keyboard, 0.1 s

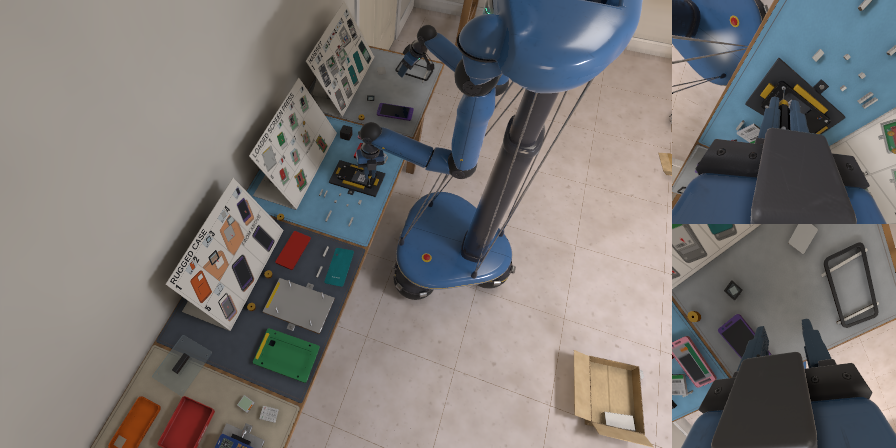R 243 1373 1611, -27 93 24, 65 -1 76, 50. L 71 1421 1095, 0 100 0, -99 0 -12, 16. Base. Camera 1518, -3 85 52, 100 4 0

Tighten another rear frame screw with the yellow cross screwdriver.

L> q11 x16
